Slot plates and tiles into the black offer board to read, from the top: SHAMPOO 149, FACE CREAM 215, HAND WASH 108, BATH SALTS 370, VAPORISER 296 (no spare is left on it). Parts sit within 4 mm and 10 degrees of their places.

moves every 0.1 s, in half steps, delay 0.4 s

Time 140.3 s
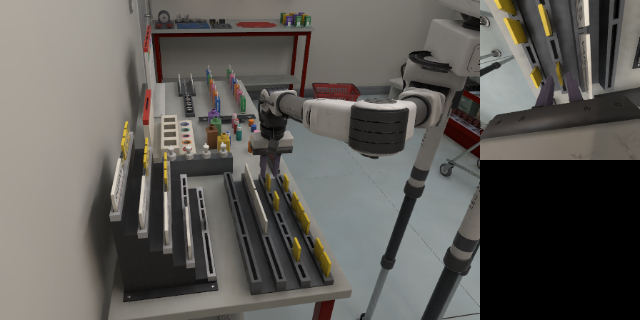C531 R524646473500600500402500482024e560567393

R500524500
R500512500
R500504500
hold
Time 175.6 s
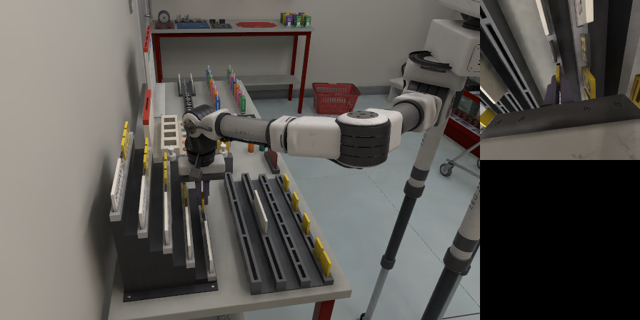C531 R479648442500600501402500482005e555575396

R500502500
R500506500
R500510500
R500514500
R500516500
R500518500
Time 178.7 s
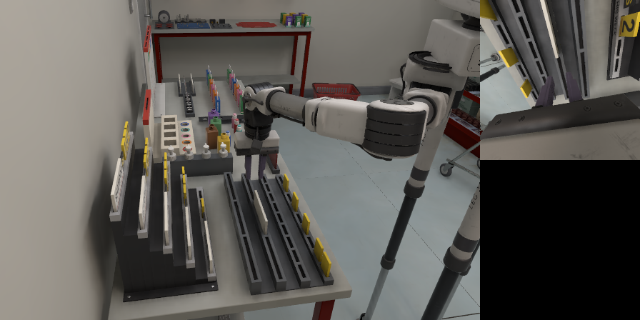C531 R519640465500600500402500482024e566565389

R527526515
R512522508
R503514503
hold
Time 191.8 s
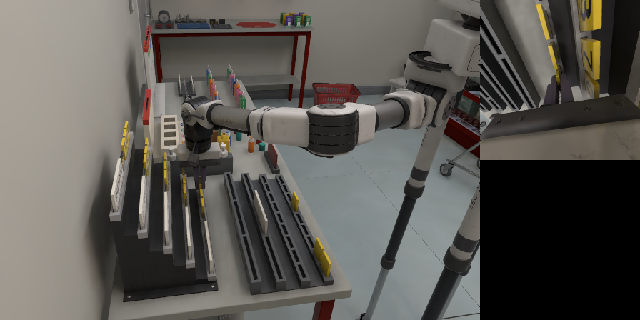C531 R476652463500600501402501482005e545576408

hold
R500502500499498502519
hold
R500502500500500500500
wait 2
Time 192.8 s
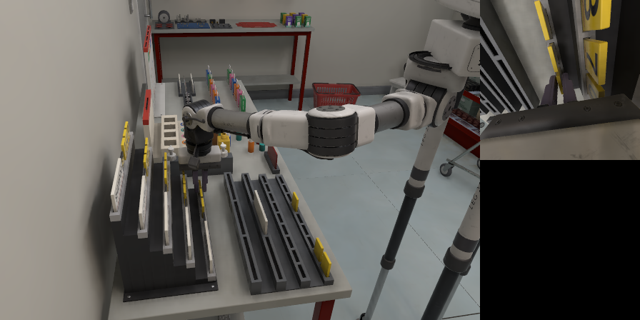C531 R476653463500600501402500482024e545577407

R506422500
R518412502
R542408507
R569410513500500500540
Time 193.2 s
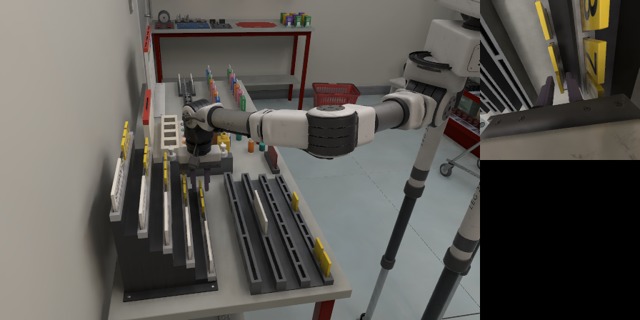C531 R476650463500600501402500482024e545574407

R591422516500500500540
R603438518501500498540
R600458517501498498540
R588472515501498498540
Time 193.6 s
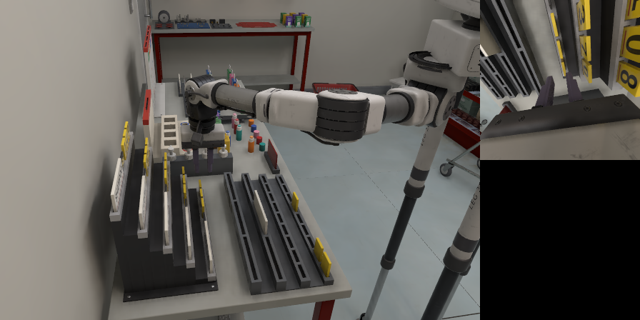C531 R482632464500600501402500482024e550564403

R566482510501500498537
R544488508
R522496505
R508500502
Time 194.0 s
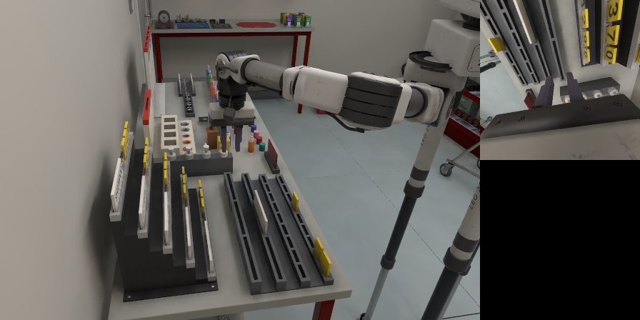C531 R501620468499600501402500482040e559556397

hold
hold
hold
hold
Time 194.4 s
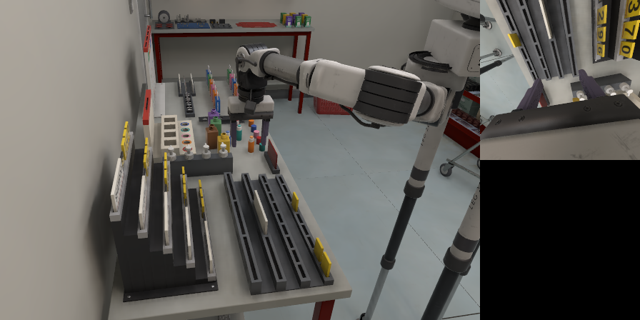C531 R509618469500600501402500482070e562554395

hold
hold
hold
hold
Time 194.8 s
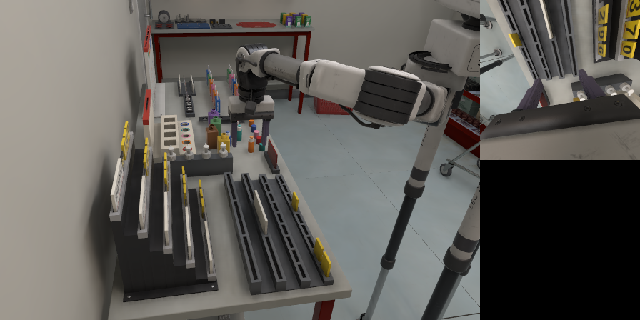C531 R509618469500600501402500482070e562554396

hold
hold
hold
hold
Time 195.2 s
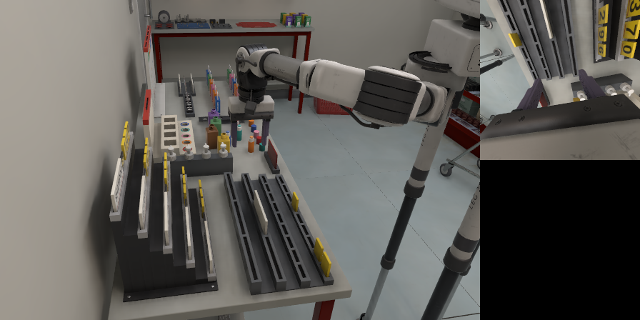C531 R509618469500600501402500482070e562554396

done
